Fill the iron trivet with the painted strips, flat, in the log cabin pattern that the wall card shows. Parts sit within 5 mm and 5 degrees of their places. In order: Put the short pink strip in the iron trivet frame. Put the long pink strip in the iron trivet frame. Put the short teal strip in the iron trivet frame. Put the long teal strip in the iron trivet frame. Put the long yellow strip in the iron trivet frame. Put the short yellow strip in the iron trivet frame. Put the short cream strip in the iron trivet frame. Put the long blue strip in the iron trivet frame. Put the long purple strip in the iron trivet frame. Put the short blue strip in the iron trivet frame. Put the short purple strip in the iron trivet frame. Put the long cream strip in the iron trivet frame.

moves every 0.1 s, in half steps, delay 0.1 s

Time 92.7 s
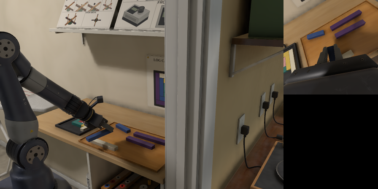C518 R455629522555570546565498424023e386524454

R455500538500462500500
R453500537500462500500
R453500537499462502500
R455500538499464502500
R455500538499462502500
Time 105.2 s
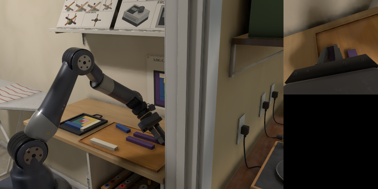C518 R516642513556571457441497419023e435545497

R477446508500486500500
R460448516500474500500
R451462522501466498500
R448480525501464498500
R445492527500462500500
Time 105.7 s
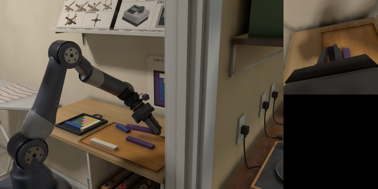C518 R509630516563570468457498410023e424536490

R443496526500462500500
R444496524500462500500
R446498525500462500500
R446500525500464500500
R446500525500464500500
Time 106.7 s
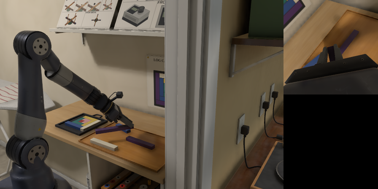C518 R478629531569570518527498404023e403526474

R444500524500462500500
R444500524500462500500
R444500524502462501500
R446500525502462501500
R444500524500462500500
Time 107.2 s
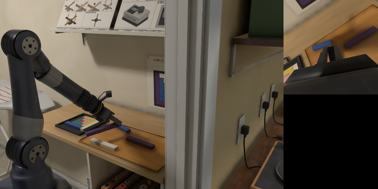C518 R463629538559570541559498419023e397525468

R444500524500462500500
R444500524500462500500
R444500524500462500500
R444500524500464500500
R446500523500464500500
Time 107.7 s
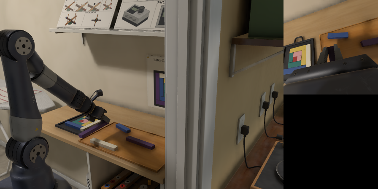C518 R447629545540570559584498445023e394524463

R444500522499462502500
R444500522499462502500
R444500522502462501500
R444500524502462501500
R444500524500462500500
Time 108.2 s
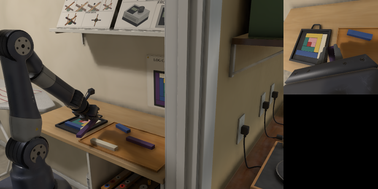C518 R432629551517569570597499478023e394524463

R444500522498462501500
R445500520499464502500
R444500522500464500500
R444500522500462500500
R445500520499462502500
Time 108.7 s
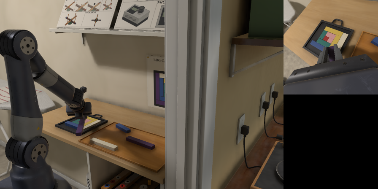C518 R416629558492570571599499513023e395525467

R444498522499462502500
R444500522500462500500
R442500522500462500500
R445500520498464499500
R447500521498464499500
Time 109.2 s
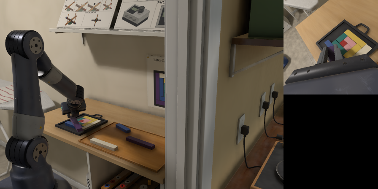C518 R400629565466570563588499548023e398526475

R445502520500462500500
R445506520500462500500
R452514518500466500500
R461518514500472500500
R475522508500484500500
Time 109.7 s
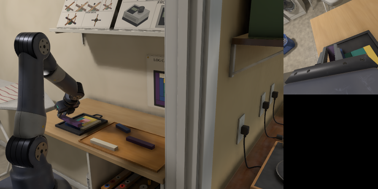C518 R386631571448571547566499575023e400529487

R489522503500494500500
R498514499500498500500
hold
hold
R501498498
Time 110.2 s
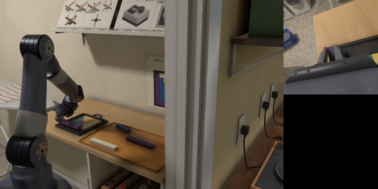C518 R382636572444571543560500580023e400531493

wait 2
R502506499
R502512499
R502512499
R502510501
R503506503
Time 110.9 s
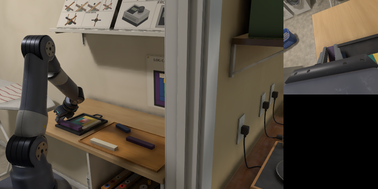C518 R382638572444571543560500580023e401532494

R505502503
R504500501503500505500
R502500499506500510500
R503500495
R506500493
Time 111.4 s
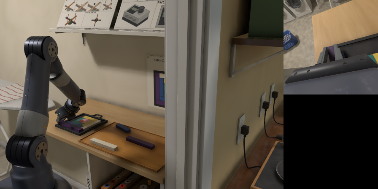C518 R383639573441568544560500580023e402533497

R505506495499500496500
R502510499496500493500
R501510498495500495500
R501508498497500497500
R501504498499500498500
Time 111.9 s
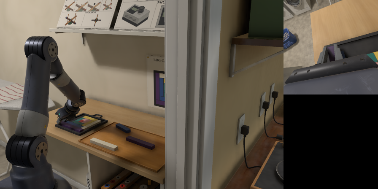C518 R384641572443571542560500580023e402533497

R501500498
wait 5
R502498499
hold
hold
R502500499500500500510
R503500497500500500506
hold
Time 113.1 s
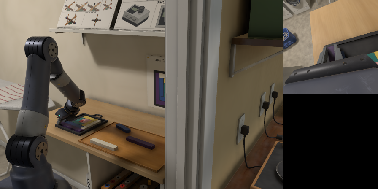C518 R384642572444571542560500580024e402533498

R501498498
hold
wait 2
R501478498
R507456496
R539448488500502500500
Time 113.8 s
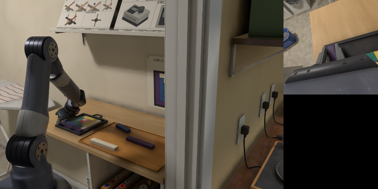C518 R384640572444571542560500580029e402533496

R569454481500506500505
R591472477500508500500
R600488473501508498500
R604496474500508500500
R604500474498508499500
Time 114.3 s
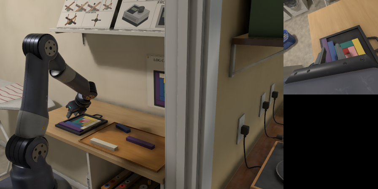C518 R403631568447571546565499576034e406530487

R602502474498508499500
R605502472500508500500
R605500472501508498500
R602500474500508500500
R602500474500508500500
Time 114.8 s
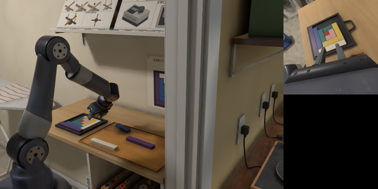C518 R432630561450571550570500571034e417532486

R602502474499508498500
R602502474499508498500
R600504475498508499500
R589514476499508498500
R571522482499506498500
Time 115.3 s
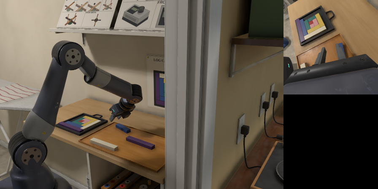C518 R460631554454572553575500566034e431538486

R540524490
R514524495500502500500
R502514499
hold
hold
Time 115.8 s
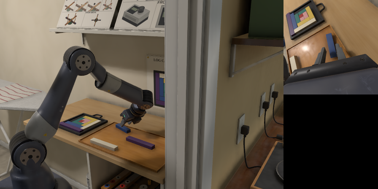C518 R470637552456572554577500563034e439542486

hold
hold
R498500499
hold
R496500501
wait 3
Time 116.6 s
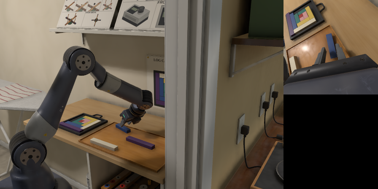C518 R470637552456572554577500563034e438542487

R499510498
R498522499501500498500
R500524500
R500518500
R501508498
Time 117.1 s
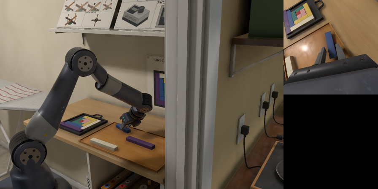C518 R470641552457573554577499563034e440544488

R499502498
R499500498500500500479
hold
hold
hold
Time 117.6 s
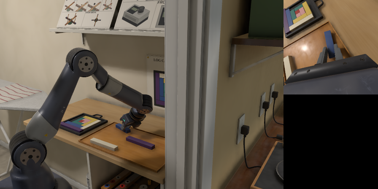C518 R470642552457572554577499563024e440544488

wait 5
R501498498
hold
hold
hold
R498476499
R494454500500502500500
R475444508505512503500
R456448519511522507500
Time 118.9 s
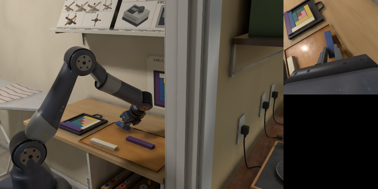C518 R470637552457573554578499563023e438542487

R443462526511530505500
R436480529509534505500
R432490529509534505500
R432494531508534502500
R432498531504536501500
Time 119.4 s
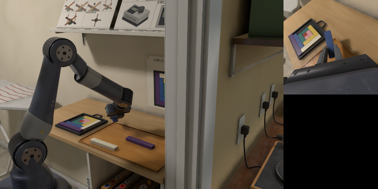C518 R454629559472566570592499539023e422532482

R430498531500538500500
R432498531498536499500
R430498531498536499500
R432498531498536501500
R432496531498536501500
